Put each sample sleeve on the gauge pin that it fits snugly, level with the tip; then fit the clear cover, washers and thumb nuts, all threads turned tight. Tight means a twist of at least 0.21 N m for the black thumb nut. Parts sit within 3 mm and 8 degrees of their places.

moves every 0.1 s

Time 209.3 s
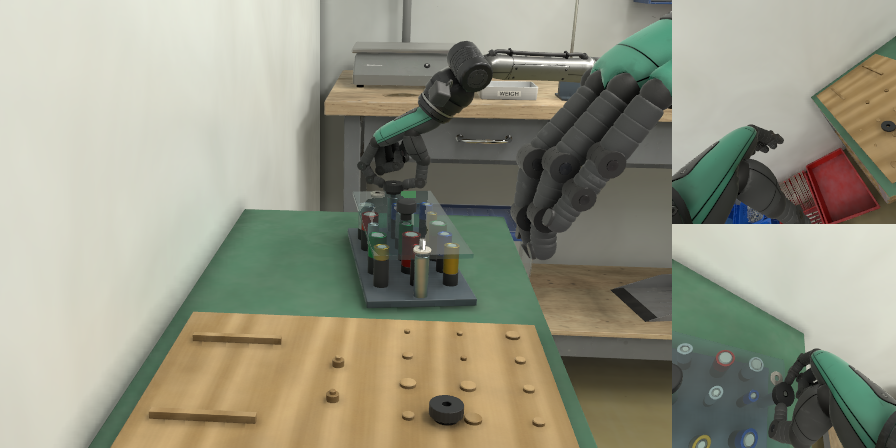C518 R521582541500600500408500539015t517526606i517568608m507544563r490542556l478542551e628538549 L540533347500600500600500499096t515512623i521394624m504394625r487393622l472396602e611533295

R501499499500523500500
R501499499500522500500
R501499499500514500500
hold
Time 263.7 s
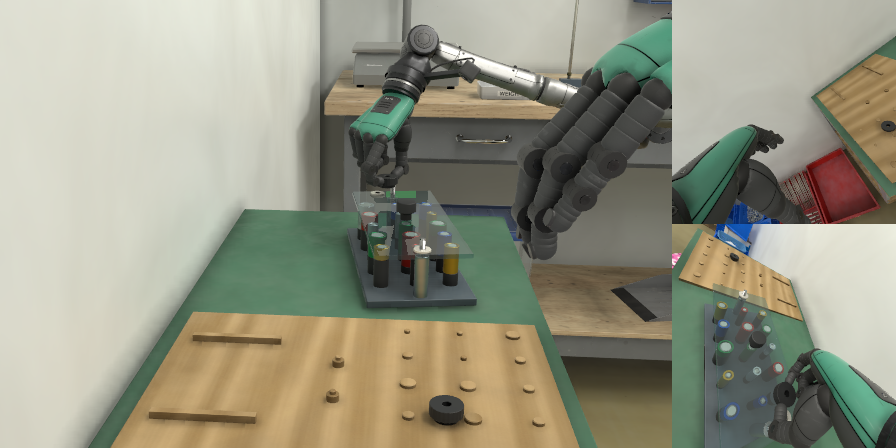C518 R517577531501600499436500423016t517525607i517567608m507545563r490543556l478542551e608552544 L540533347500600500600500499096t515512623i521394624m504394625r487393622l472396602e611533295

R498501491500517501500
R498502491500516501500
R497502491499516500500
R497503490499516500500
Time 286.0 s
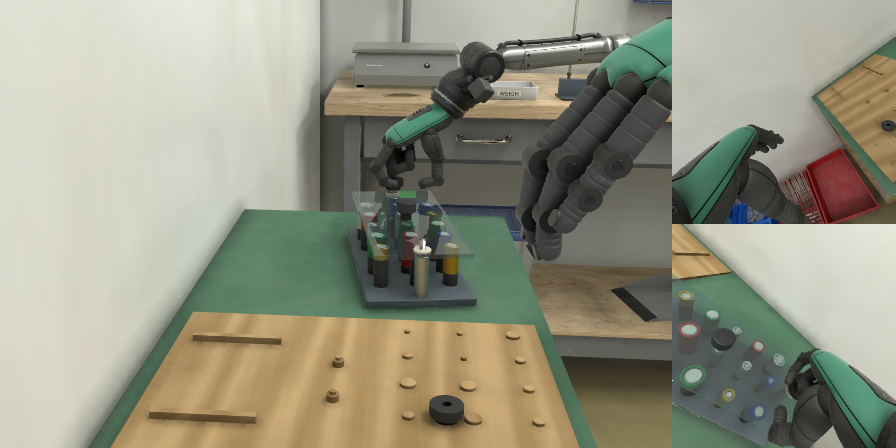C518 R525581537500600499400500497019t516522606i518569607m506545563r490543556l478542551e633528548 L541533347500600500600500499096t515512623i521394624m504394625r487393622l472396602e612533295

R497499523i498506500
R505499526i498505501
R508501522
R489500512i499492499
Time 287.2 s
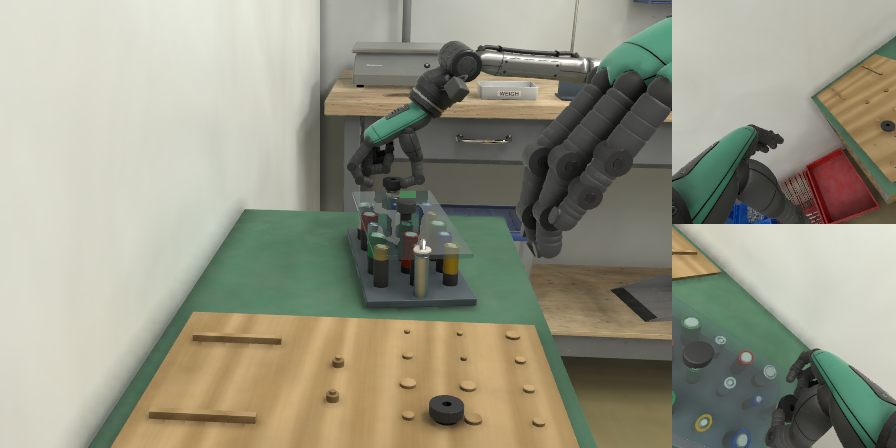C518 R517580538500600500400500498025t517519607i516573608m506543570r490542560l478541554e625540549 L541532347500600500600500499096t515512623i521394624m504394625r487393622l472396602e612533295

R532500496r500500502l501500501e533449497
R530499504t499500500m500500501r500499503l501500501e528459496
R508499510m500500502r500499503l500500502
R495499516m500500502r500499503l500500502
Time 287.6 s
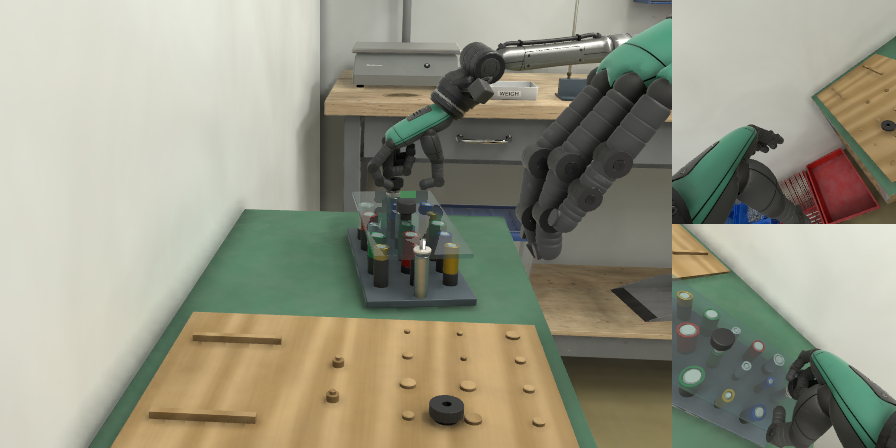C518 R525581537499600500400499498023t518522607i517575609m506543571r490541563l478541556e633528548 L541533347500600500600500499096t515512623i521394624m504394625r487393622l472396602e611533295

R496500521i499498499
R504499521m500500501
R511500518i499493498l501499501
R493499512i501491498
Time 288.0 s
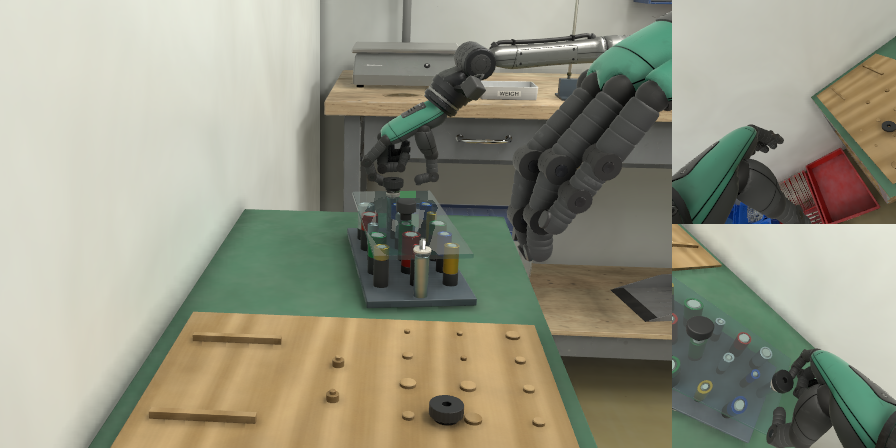C518 R525581545499600500400499498026t517521607i515580609m506543573r490540565l478540558e634527548 L540533347500600500600500499096t515512623i521394624m504394625r487393622l472396602e611533295

R468499505i501489497
R472501497
R494502490i500501500
R505499484l500500501
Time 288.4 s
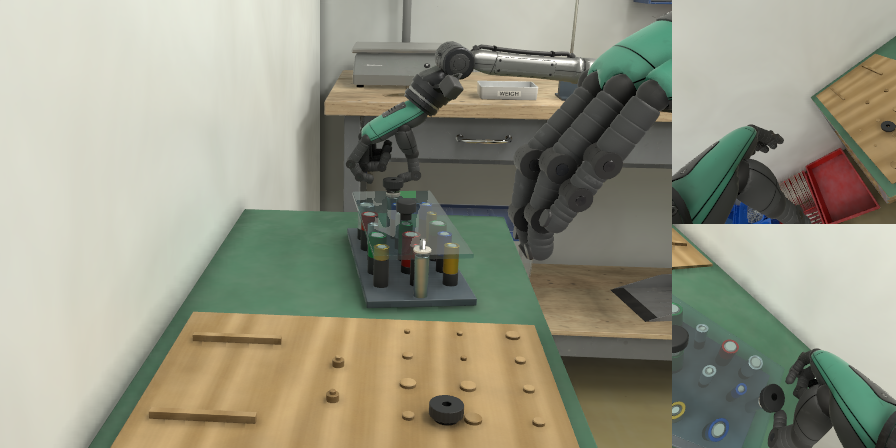C518 R517581545500600500400500498023t514519607i517570606m506543573r490540566l479540559e626539549 L540533348500600499600500499096t515512623i521394624m504394625r487393622l472396602e611533295

R504499480i500503501
R495500481t504502499i500502501
R489500484
R506501490t502504497
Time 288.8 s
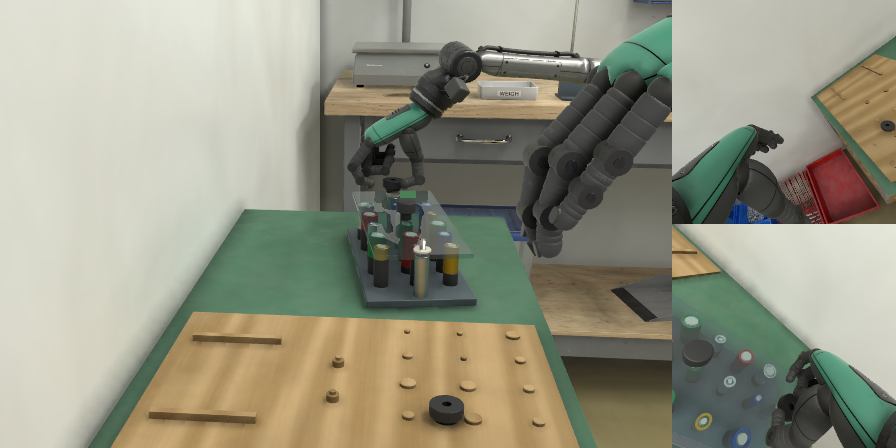C518 R517581537500600500400500498024t518519607i517573608m506543573r490540566l478540559e625540549 L541533347500600500600500499096t515512623i521394624m504394625r487393622l472396602e611533295

R531500495
R531499503t499501500m500500501
R510498510t499499501
R496501515
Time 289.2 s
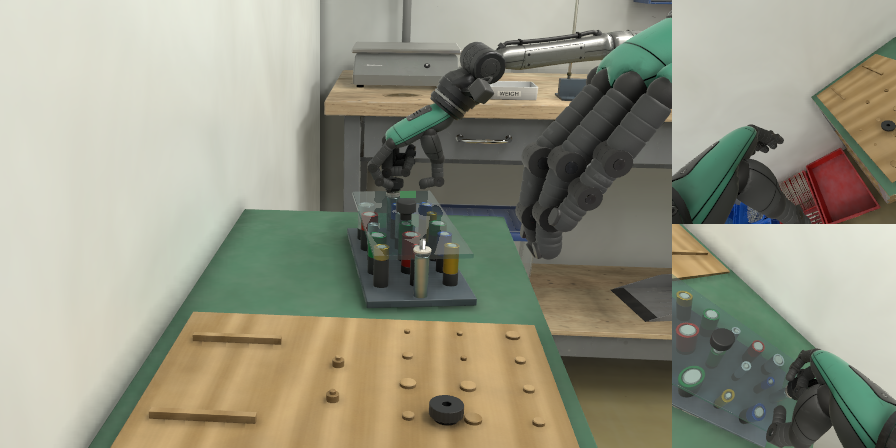C518 R525581537499600500400499498022t517522606i518575608m506543574r490540566l478540559e633526548 L541532347500600500600500499096t515512623i521394624m504394625r487393622l472396602e611533295

R495501521t499499500i499498499
R503501523
R511501519i499494498
R497500512500500500500i499491498
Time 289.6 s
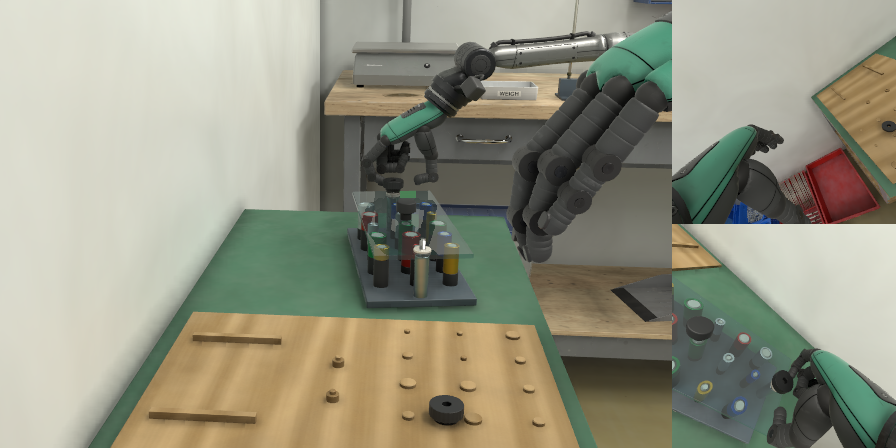C518 R525581545499600500400499498026t516521606i516580608m506543574r490540566l478540559e634525548 L540533347500600500600500499096t515512623i521394624m504394625r487393622l472396602e611533295

R471499505i501489498
R469500498
R490503492i499500500
R504500486t502501500i500503501
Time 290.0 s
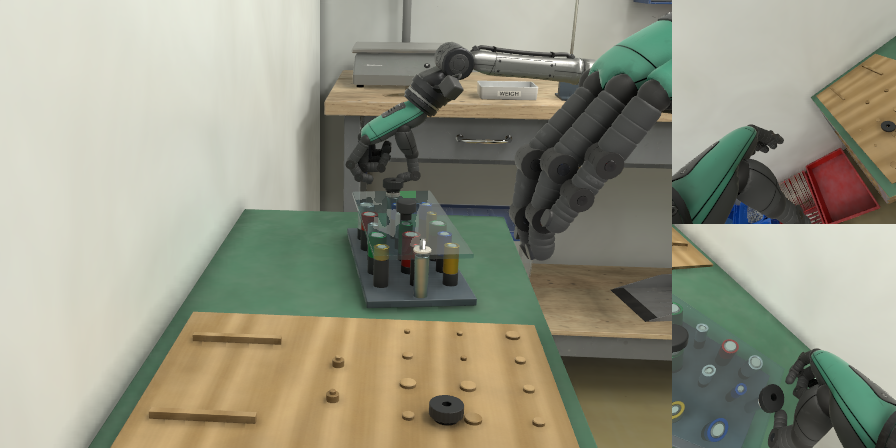C518 R517581545500600499400500498022t514519606i517570607m506543574r490540566l478540559e626539549 L540533348500600499600500499096t515512623i521394624m504394625r487393622l472396602e611533295

R505499481t503502500
R498499480t505502500i500502501
R489500483
R494500488t503503499
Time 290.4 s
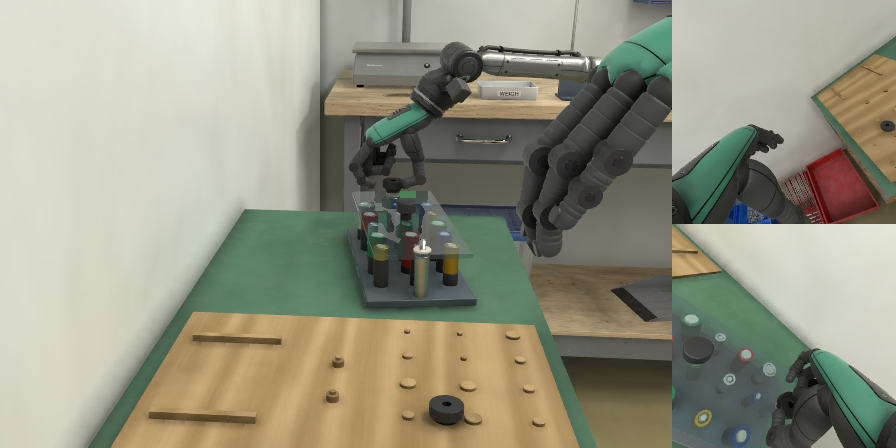C518 R518581539499600500400499498024t517519608i517573608m506543574r490540566l478540559e625540549 L541532347500600500600500499096t515512623i521394624m504394625r487393622l472396602e611533295

R511501497
R518500506t500502499
R511499514t499500500
R502499514t498499500r500500501
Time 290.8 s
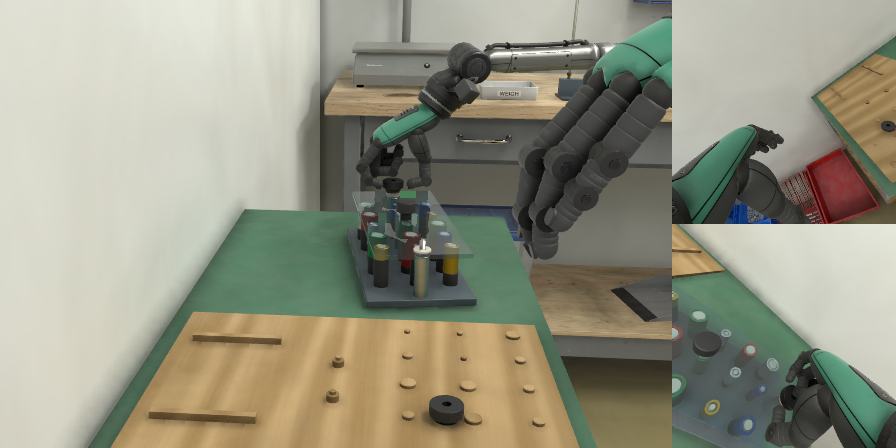C518 R521581538499600500400499498021t519522606i517573608m506543574r490540566l478540559e630531548 L540533347500600500600500499096t515512623i521394624m504394625r487393622l472396602e611533295

hold
hold
hold
hold
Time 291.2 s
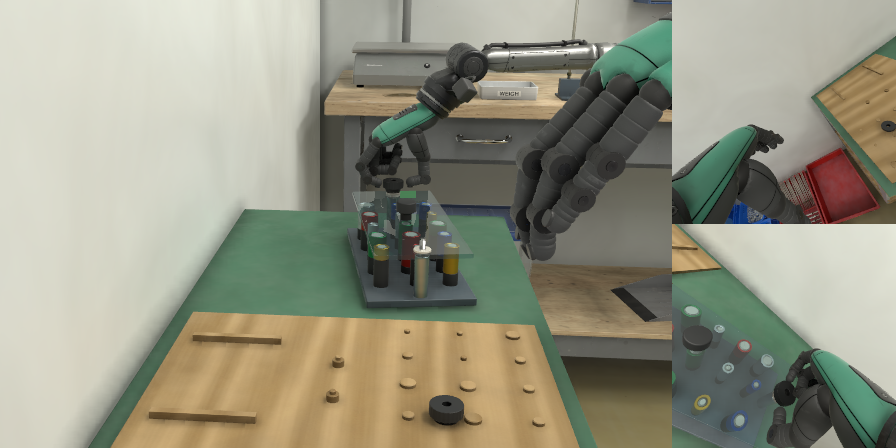C518 R521581541499600500400499498022t517521606i517573608m506543574r490540566l478540560e630531549 L540533347500600500600500499096t515512623i521394624m504394625r487393622l472396602e611533295

hold
R500500492
R502500484500500499500
R511500486e509489499
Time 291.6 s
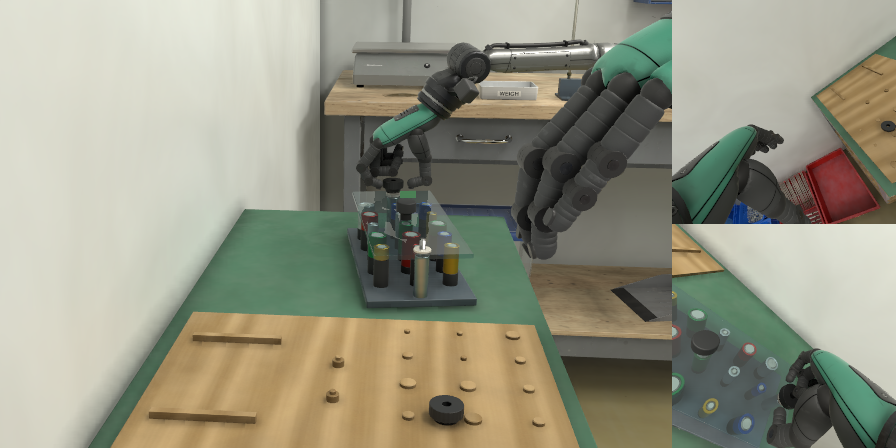C518 R521581538500600500400500498022t517521606i517573608m506543574r490540566l478540560e630531549 L540533347500600500600500499096t515512623i521394624m504394625r487393622l472396602e611533295

R519500494e515475496
R511499505
R498502511
R493501518
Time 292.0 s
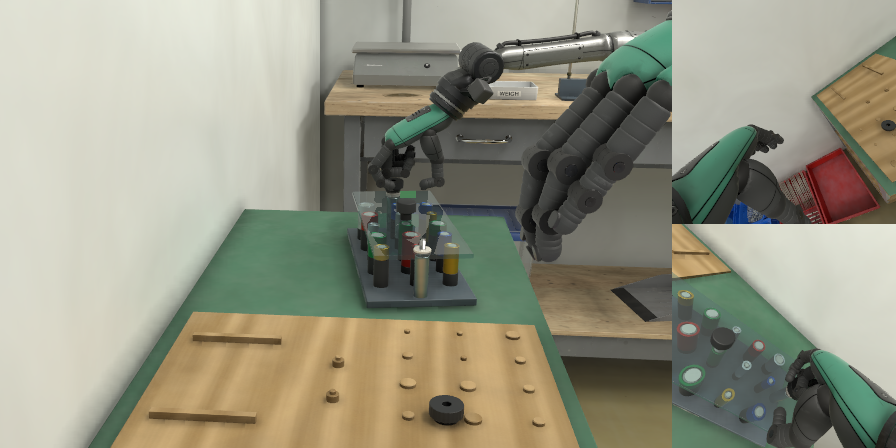C518 R525581537500600500400500497022t517521606i518572608m506543574r490540566l478540560e633526548 L541533346500600500600500499096t515512623i521394624m504394625r487393622l472396602e612533295

R497501522
R506501523
R509501518i499494498
R490501510i499491498
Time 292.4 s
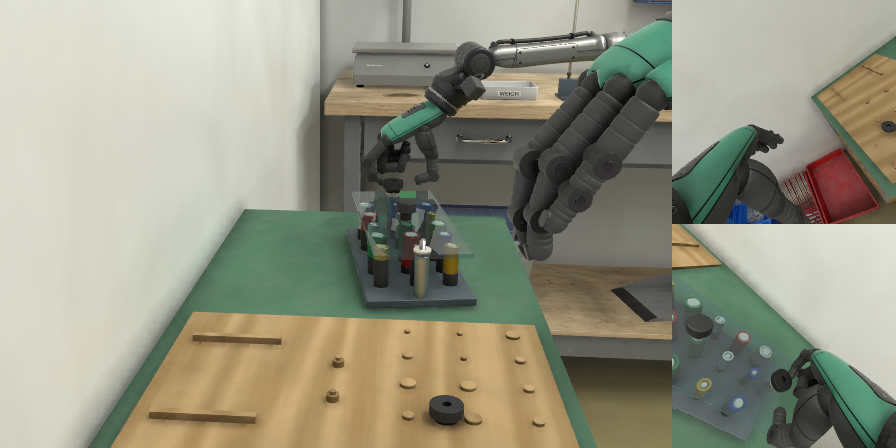C518 R525581545500600500400500498025t517521606i516579609m506543574r490540566l478540560e633526548 L540533348500600500600500499096t515512623i521394624m504394625r487393622l472396602e611533295

R467500504i500491498
R473501498500501500500i500497499
R495502491i500501500
R506499484
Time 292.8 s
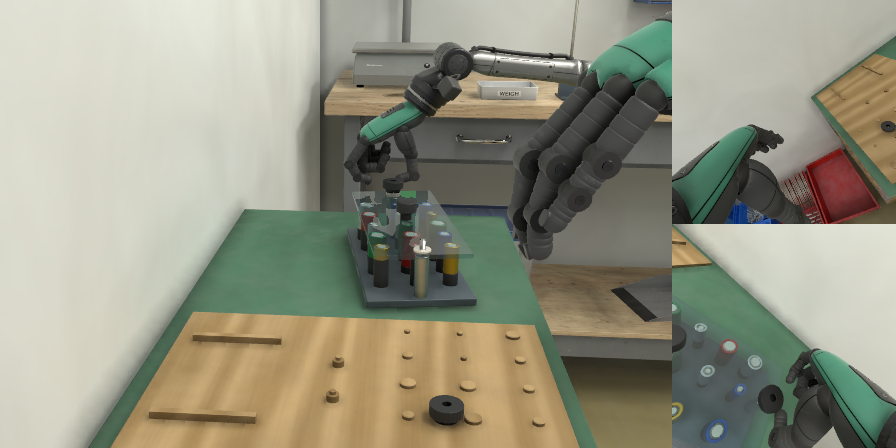C518 R517581545500600500400500498022t513520606i517571607m506543574r490540566l478540560e625540549 L540533348500600499600500499096t515512623i521394624m504394625r487393622l472396602e611533295

R504499479t504501500i500502501
R496500480
R489500483t505502499
R505501489
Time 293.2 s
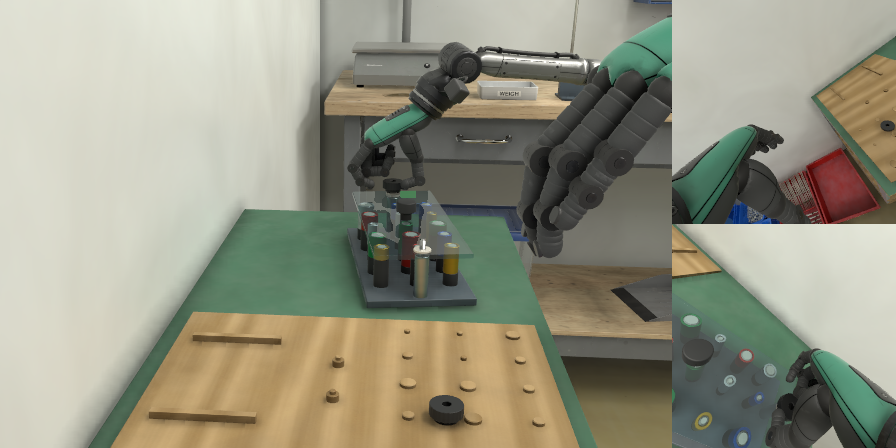C518 R517581537500600500400500498024t518519607i517573608m506543574r490540566l478540560e624541549 L541533347500600500600500499096t515512623i521394624m504394625r487393622l472396602e611533295

R531501496t501503498e532447498
R532499504t499501500e528453496
R511498511t498500500
R496501515
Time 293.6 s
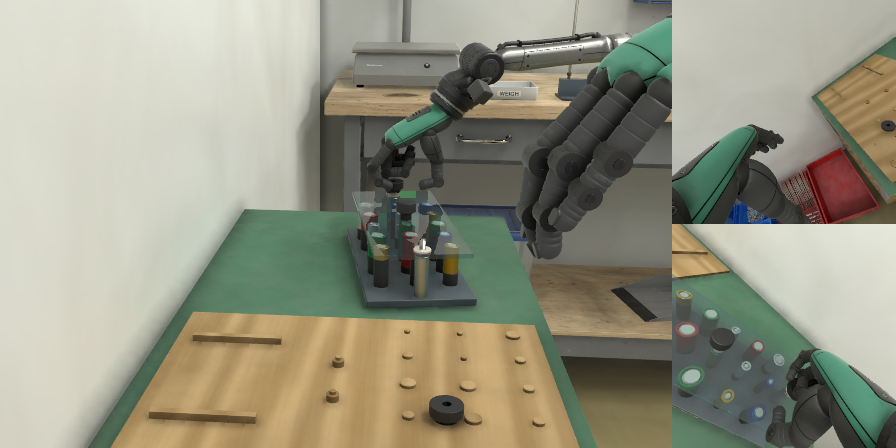C518 R525581537499600500400499498022t518522606i518575608m506543574r490540566l478540560e633527548 L541533347500600500600500499096t515512623i521394624m504394625r487393622l472396602e612533295

R495501521t499499500i499498499
R503502523
R511501518i499494499
R499500510i500492499
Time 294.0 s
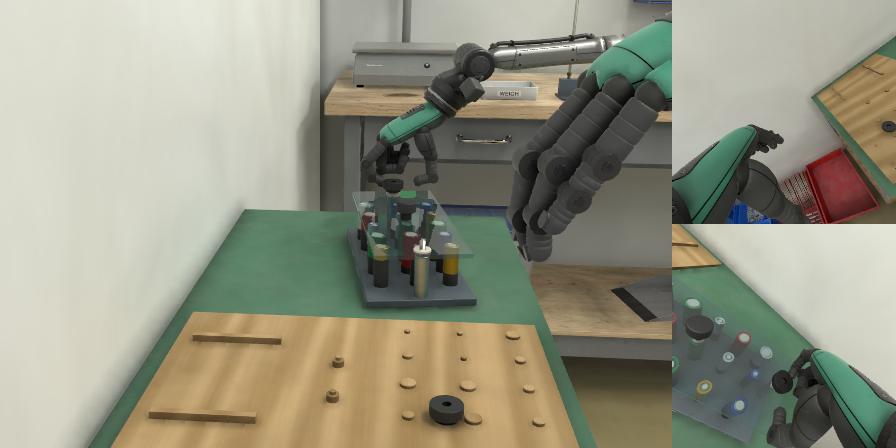C518 R524581545499600500400499498026t517521606i516579608m506543574r490540566l478540560e633526548 L540533347500600500600500499096t515512623i521394624m504394625r487393622l472396602e611533295

R476500503i501490498
R474501495i500493498
R489502489i500499500
R499499485i500502501
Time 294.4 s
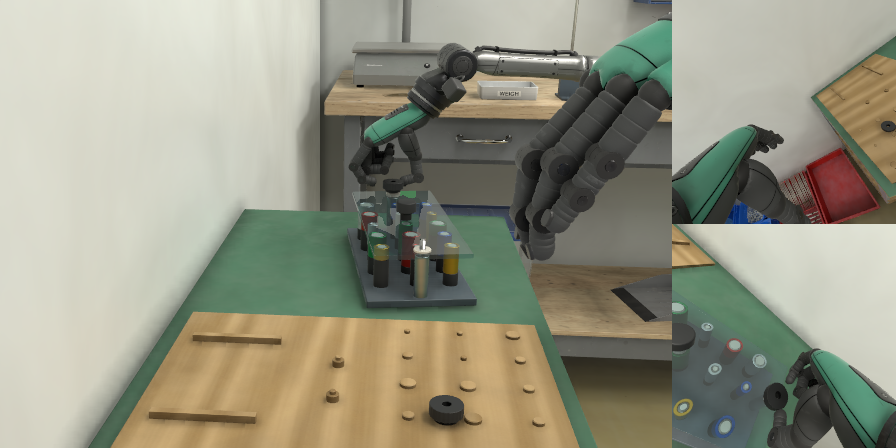C518 R518582544500600500400500498023t515519606i517570607m506543574r490540566l478540560e627538549 L540533347500600500600500499096t515512623i521394624m504394625r487393622l472396602e611533295

R499499483i499503501
R494500483t503502499
R489500486t503503499
R502500492i500501500
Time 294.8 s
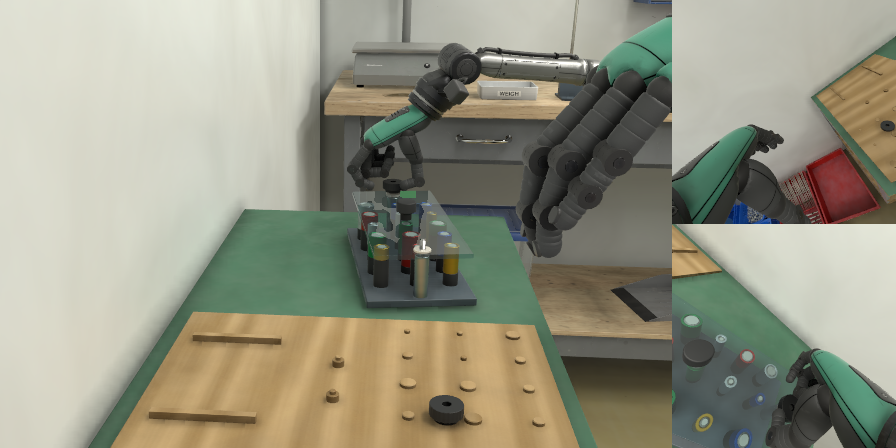C518 R517581537500600500400500498023t518519607i517572608m506543574r490540566l478540560e624541549 L541533347500600500600500499096t515512623i521394624m504394625r487393622l472396602e611533295

R525501499t500503499
R528500506t499501500
R513498512t499499500
R501500515
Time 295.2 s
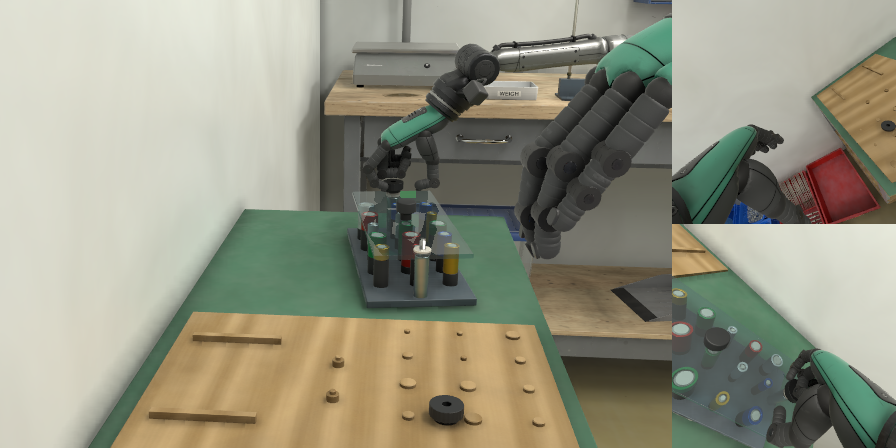C518 R524581538499600500400499498023t517522606i517577609m506543574r490540566l478540560e632527548 L541533347500600500600500499096t515512623i521394624m504394625r487393622l472396602e612533295

R500501518i499495498
R506501517i499493498
R511500514i500492498
R498499508i501490498
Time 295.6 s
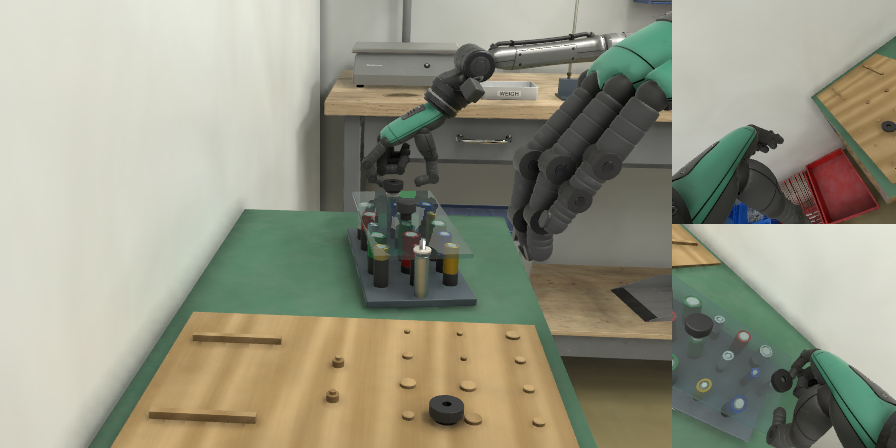C518 R525582545500600500400500498025t517520606i516579608m506543574r490540566l478540560e633525548 L540533347500600500600500499096t515512623i521394624m504394625r487393622l472396602e611533295

R476499501i501490498
R474500494i501493498
R489502489i499500500
R499499486i499503501
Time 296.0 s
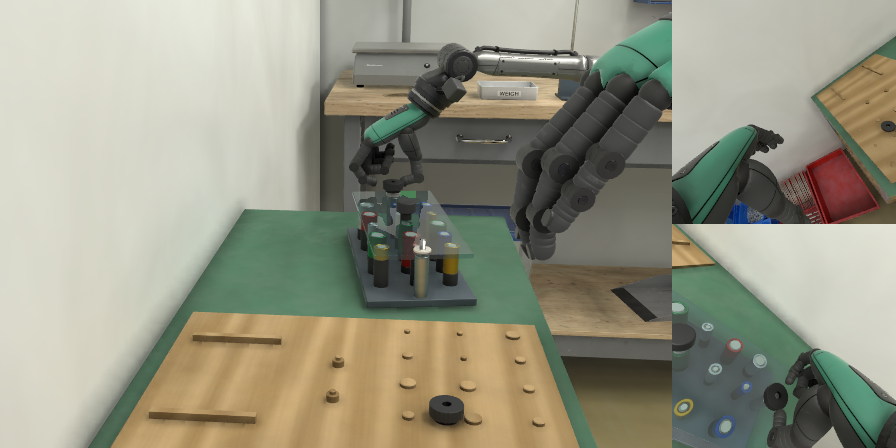C518 R518582544500600500400500498022t515519607i517569606m506543574r490540566l478540560e627538549 L540533348500600500600500499096t515512623i521394624m504394625r487393622l472396602e611533295

R499500483t502502500i499504501
R494500483
R488500485t503503499
R496500491t503504498i500501500
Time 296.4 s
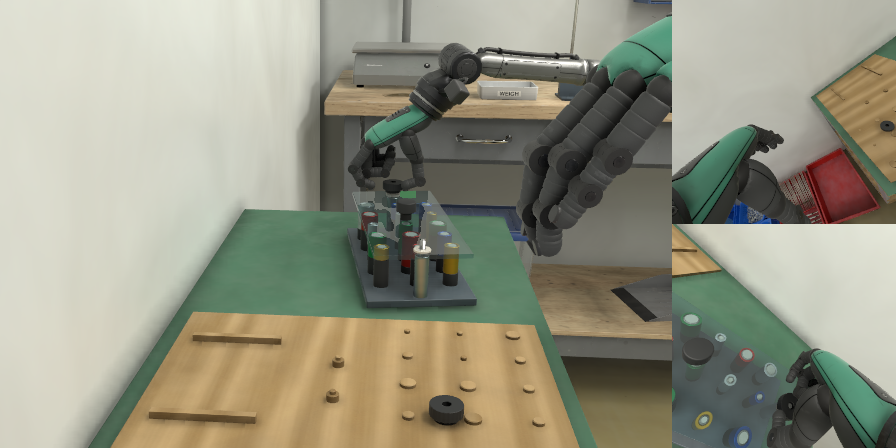C518 R517582537500600500400500498024t517519608i517572607m506543574r490540566l478540560e624541549 L541532347500600500600500499096t515512623i521394624m504394625r487393622l472396602e611533295

R512500499t501504498
R517500507
R510499514t499500500
R502500514t499499500
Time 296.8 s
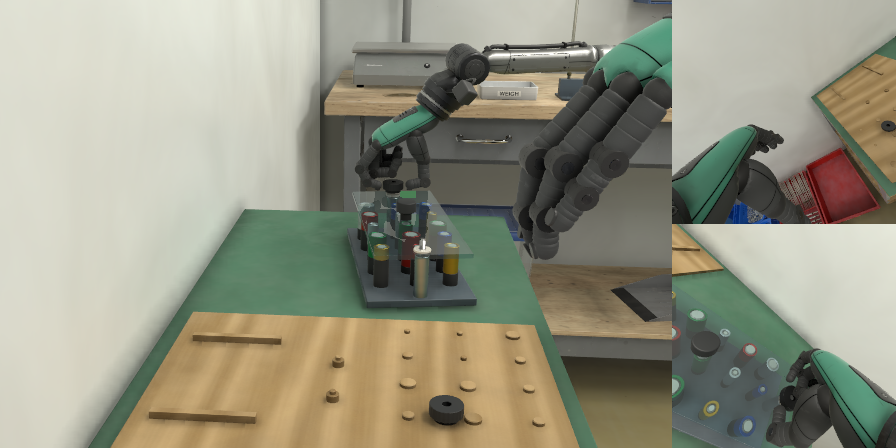C518 R521581540500600500400500498021t518522606i517573607m506543574r490540566l478540560e629532549 L541532347500600500600500499096t515512623i521394624m504394625r487393622l472396602e611533295

hold
hold
hold
hold
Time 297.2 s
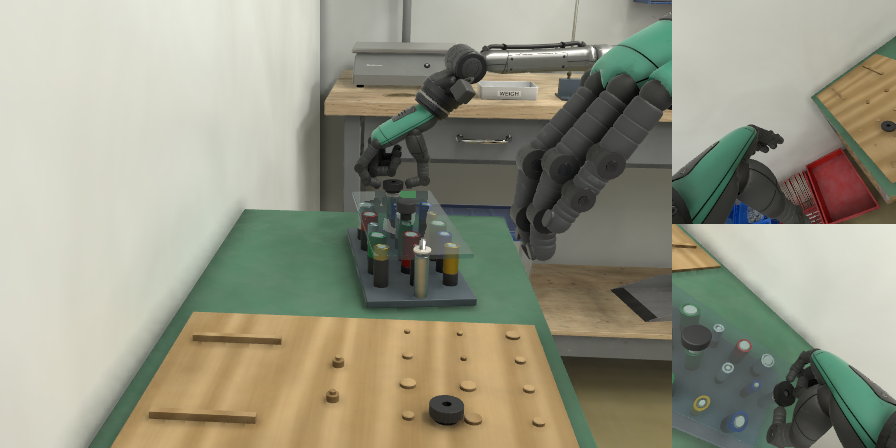C518 R520582542500600500400500498022t517521606i517573607m506543574r490540566l478540560e629532549 L540533347500600500600500499096t515512623i521394624m504394625r487393622l472396602e611533295

hold
Rt500504500i500496500
Rt500505500i500495500
hold
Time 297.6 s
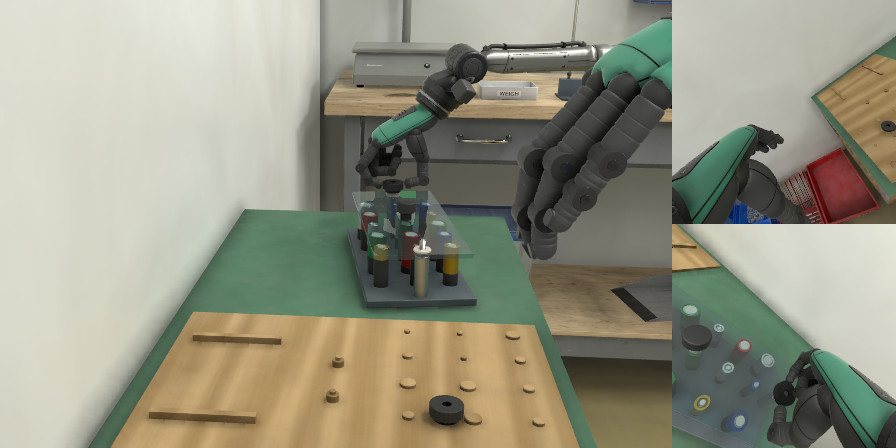C518 R521582541500600500400500498018t517524606i517570608m506543574r490540566l478540560e629532549 L540533347500600500600500499096t515512623i521394624m504394625r487393622l472396602e611533295

Ri500501500
Ri501496499r500500499
Rt501507498i502490496m500500497r500500497l501500498
Rt501513495i503484493
Rt501514494i503484492m500500497r500500497l501500497
R501499500500502500500t501516494i503483493m500500497r500500497
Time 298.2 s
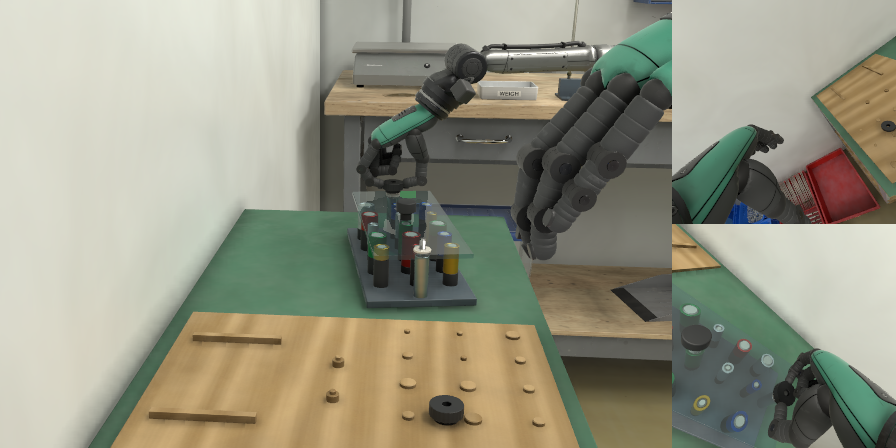C518 R520582542500600500400500498015t517526606i518568607m506543571r490540564l479540557e629532549 L540533347500600500600500499096t515512623i521394624m504394625r487393622l472396602e611533295

R501499500500509500500m500500497l501500498
R501500500500515500500i502483492m500500497r500500497l500500498
R501500500500518500500m500500497l500500498
R501500500500519500500
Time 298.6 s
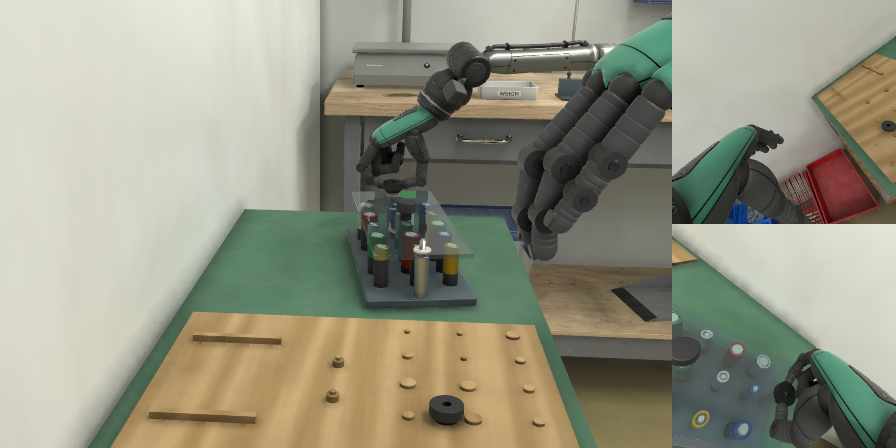C518 R521582541500600500401500517014t516527607i517569608m506543567r490540560l479540555e629531549 L540533347500600500600500499096t515512623i521394624m504394625r487393622l472396602e611533295

R501500500500519500500t503515493m500500497r500501497l500501498
R501500501500517501500
R501500501500510501500m500501497l500501498
hold
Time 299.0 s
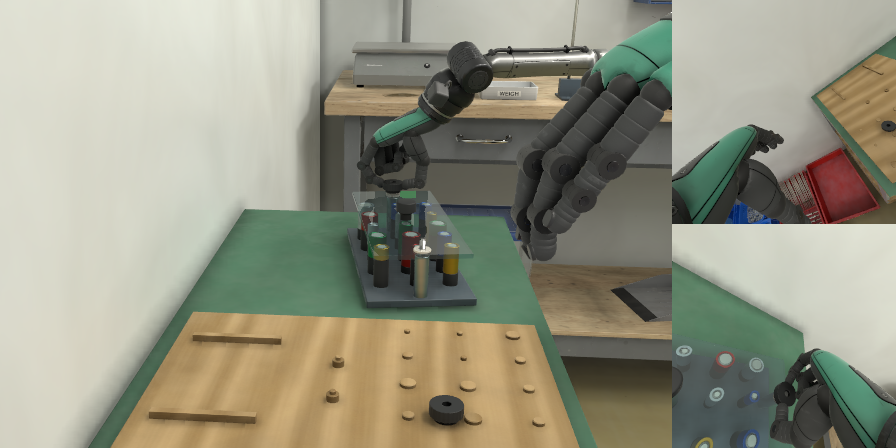C518 R521582541500600500408500538015t515526606i517568608m506544564r490541558l478541552e628534549 L540533347500600500600500499096t515512623i521394624m504394625r487393622l472396602e611533295

Rt504516493r500501499l500501498
hold
R501499501500502500500
R501499501500508500500r500501499
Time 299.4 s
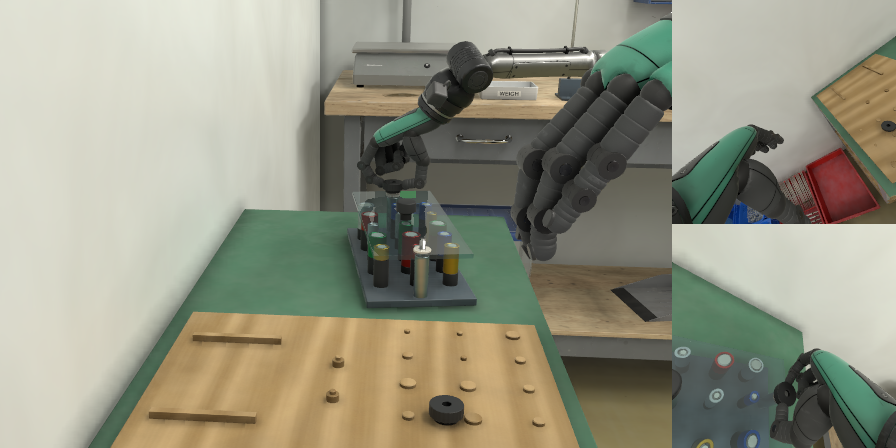C518 R521582541500600500409500540015t515526606i517568608m506544563r490542557l478542551e628534549 L540533347500600500600500499096t515512623i521394624m504394625r487393622l472396602e611533295

R501499501500513500500
R501499501500515500500
R502499501500513500500
R502499501500508500500
